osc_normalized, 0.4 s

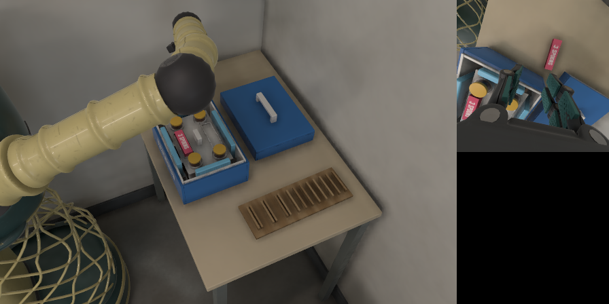R 705 14 157, -1 -1 -100, 99 12 -1, 48. Base. Camera 278 -939 1161, 31 52 -79, 86 -51 0

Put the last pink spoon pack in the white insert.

[0.237, 0.316, -0.330, -0.008, -0.008, 0.121, 0.14, 0.000, 0.000, 0.000]
